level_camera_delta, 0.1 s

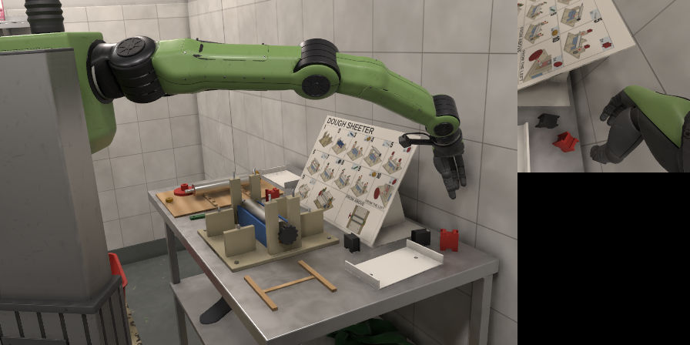R 428 377 1044, 24 97 -8, 33 0 94, 45, tips 15 17 124, 21 77 125, 4 77 125, -13 78 122. Base. Camera 533, -2 28 96, 100 6 0

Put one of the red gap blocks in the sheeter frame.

R500523500500500501500t500500500i500500500m500499500r500500500
